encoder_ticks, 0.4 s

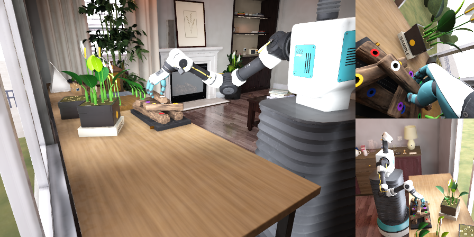R joints 26 49 103 36 -82 -9, 524 -503 133, 3 -35 -94, 99 16 -2, 33, tips 15 23 124, 21 70 125, 4 70 125, -13 66 122, -28 66 110. Torso joints 283. Base. Camera 719 626 383, -25 -91 -32, -96 27 -2
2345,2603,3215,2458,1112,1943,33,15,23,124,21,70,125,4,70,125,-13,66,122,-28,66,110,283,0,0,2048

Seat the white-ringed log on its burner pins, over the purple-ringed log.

2333,2598,3209,2453,1127,1941,18,16,44,118,20,57,122,4,63,123,-12,62,121,-28,66,109,283,0,0,2048
